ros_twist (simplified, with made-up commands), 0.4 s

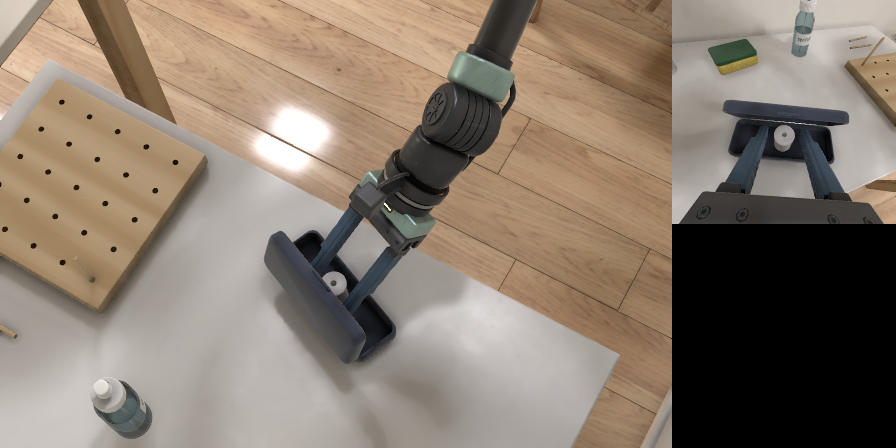R 452 181 41, 66 -26 -71, -37 -93 0, 46. Camera 769 470 1177, -31 -26 -92, -51 86 -7

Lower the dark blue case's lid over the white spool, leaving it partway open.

twist: {linear: {x: -0.038, y: 0.015, z: 0.049}, angular: {x: 0.00, y: 0.00, z: 0.00}}
gripper: {position: 0.046}
